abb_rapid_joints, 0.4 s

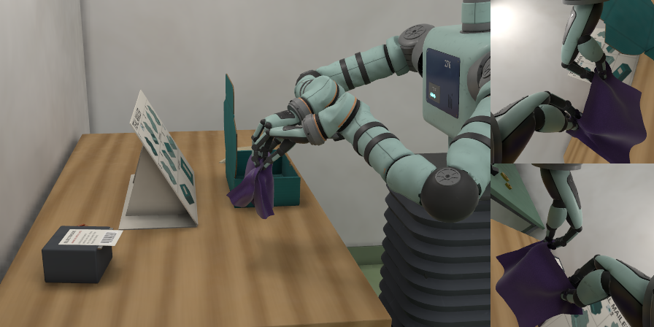R joints 66 32 -65 115 37 -95 90, 506 21 210, 47 1 -88, 80 43 43, 0, tips 12 30 105, 18 42 105, 3 40 106. L joints 43 47 -42 127 37 -83 68, 505 117 210, 47 0 -88, -80 41 -42, 0, tips 9 -43 103, 22 -43 103, 3 -54 105. Torso joints 283. Base. Camera 661 1332 600, -9 -95 -30, -100 9 0
T_ROB_R: MoveAbsJ [65.6,32.1,-64.5,114.8,37.3,-94.6,90.5], vmax, fine, tool0;
T_ROB_R: g_MoveTo 0.0;
T_ROB_R: Set_thumb [12.2,29.8,105.0];
T_ROB_R: Set_index [17.8,41.8,105.4];
T_ROB_R: Set_middle [3.0,40.4,106.4];
T_ROB_L: MoveAbsJ [43.1,47.2,-42.5,126.6,37.3,-83.5,68.2], vmax, fine, tool0;
T_ROB_L: g_MoveTo 0.0;
T_ROB_L: Set_thumb [9.0,-42.8,103.3];
T_ROB_L: Set_index [22.2,-42.6,103.3];
T_ROB_L: Set_middle [2.6,-54.1,105.4];
Set_torso [282.8];
Set_base [0.0,0.0,0.0];

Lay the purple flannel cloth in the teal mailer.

T_ROB_R: MoveAbsJ [65.7,32.1,-64.5,114.8,37.5,-94.5,90.3], vmax, fine, tool0;
T_ROB_R: g_MoveTo 0.6;
T_ROB_R: Set_thumb [15.5,56.6,93.0];
T_ROB_R: Set_index [15.7,23.7,96.4];
T_ROB_R: Set_middle [4.5,30.5,100.8];
T_ROB_L: MoveAbsJ [43.0,47.3,-42.4,126.6,37.2,-83.4,68.2], vmax, fine, tool0;
T_ROB_L: Set_thumb [16.8,-69.0,88.7];
T_ROB_L: Set_index [16.3,-30.8,96.7];
T_ROB_L: Set_middle [3.6,-41.5,100.2];
Set_base [-3.9,-115.9,0.2];
